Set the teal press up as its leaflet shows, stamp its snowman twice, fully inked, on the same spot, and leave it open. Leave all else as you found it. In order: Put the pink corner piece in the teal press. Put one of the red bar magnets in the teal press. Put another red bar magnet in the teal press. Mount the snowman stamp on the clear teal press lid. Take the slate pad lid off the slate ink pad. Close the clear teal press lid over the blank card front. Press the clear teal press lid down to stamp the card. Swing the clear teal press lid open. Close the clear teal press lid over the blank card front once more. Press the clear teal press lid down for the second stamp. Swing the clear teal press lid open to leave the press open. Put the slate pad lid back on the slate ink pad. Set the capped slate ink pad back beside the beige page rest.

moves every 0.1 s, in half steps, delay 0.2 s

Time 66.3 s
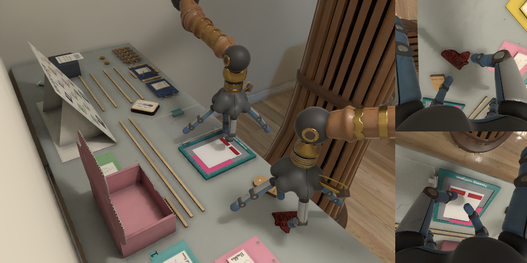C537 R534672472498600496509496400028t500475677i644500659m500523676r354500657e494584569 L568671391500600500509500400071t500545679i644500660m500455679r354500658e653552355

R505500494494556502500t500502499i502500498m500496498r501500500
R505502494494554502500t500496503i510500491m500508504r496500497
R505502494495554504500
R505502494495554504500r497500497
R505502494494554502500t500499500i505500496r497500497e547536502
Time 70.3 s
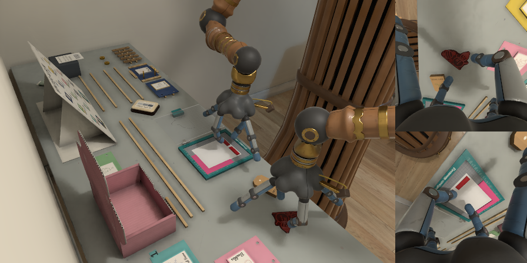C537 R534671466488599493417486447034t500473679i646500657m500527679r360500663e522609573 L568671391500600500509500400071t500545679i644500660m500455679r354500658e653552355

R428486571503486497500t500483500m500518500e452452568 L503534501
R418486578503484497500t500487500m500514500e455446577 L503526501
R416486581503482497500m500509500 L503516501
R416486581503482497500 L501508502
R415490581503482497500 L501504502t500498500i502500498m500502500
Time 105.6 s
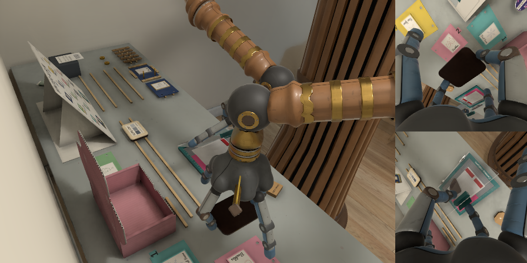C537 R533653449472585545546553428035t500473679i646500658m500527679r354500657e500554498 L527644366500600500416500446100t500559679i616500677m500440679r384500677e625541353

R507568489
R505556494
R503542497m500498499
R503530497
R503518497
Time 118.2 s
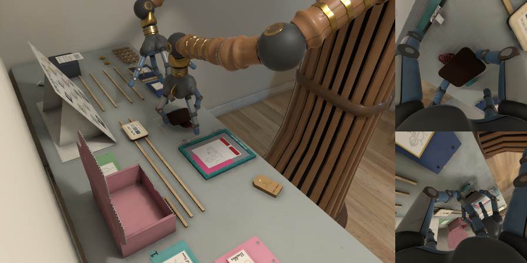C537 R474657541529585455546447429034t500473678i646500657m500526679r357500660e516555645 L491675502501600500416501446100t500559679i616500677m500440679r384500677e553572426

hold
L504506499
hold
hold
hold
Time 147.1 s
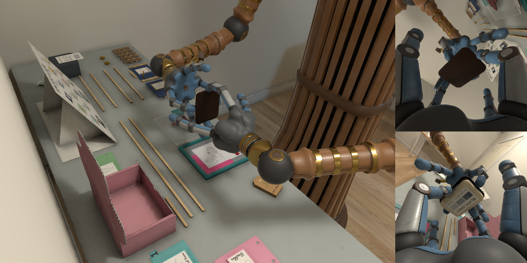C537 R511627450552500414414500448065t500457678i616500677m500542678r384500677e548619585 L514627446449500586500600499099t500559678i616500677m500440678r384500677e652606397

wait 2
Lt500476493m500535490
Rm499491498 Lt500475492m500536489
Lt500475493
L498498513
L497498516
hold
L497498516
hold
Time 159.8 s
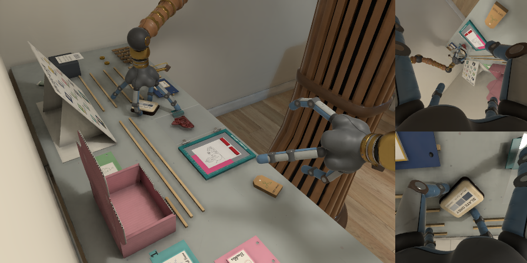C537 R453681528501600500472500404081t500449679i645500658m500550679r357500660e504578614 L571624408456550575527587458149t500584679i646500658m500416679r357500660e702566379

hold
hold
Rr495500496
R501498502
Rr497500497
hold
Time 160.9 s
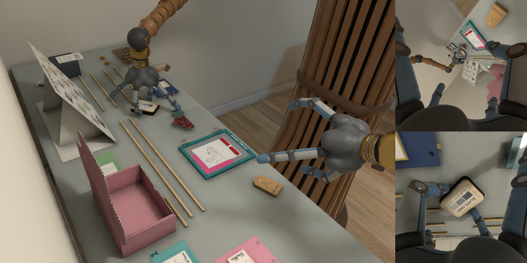C537 R453681528500600500472500404081t500449679i646500657m500550679r354500657e504578614 L571624408456550575527587458149t500584679i646500658m500416679r357500660e702566379

R505426509e489466524
R511414515500498500500e489458533
R522410537e505458551
R536414560e525460567
R545420576e539460578
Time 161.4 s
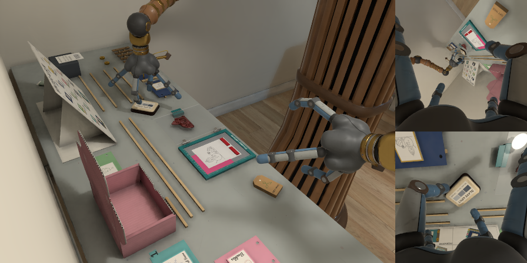C537 R454666530499600500473500404081t500449679i646500657m500550679r354500657e503571620 L571624408456550575527587458149t500584679i646500658m500416679r357500660e702566379

R549424581e546458578
R548430579e546458572
R543438570
R533454552
R522468535
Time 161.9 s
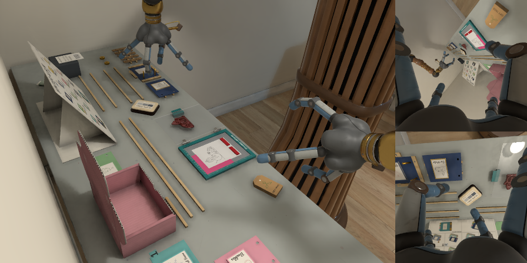C537 R465644549499600499473499404081t500449679i646500657m500550679r354500657e514560641 L571624408456550575527587458149t500584679i646500658m500416679r357500660e702566379

R512484519
hold
hold
hold
hold
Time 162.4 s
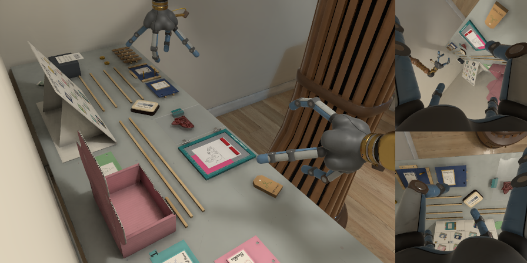C537 R470637557500600500473500404081t500449679i646500657m500550679r354500657e520555648 L571624408456550575527587458149t500584679i646500658m500416679r357500660e701566379

hold
hold
hold
hold
hold
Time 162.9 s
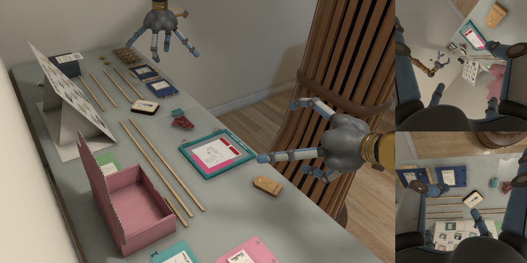C537 R470637557500600500473500404081t500449679i646500657m500550679r354500657e520555648 L571624408456550575527587458149t500584679i646500658m500416679r357500660e702566379

hold
hold
hold
hold
hold
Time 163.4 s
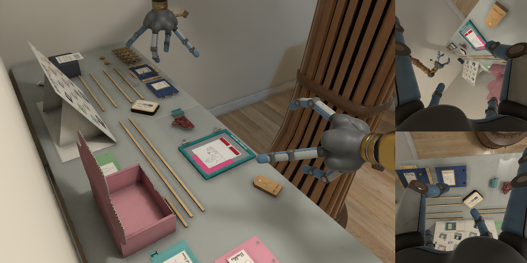C537 R470637557500600500473500404081t500449679i646500657m500550679r354500657e520555648 L571624408456550575527587458149t500584679i646500658m500416679r357500660e702566379

done
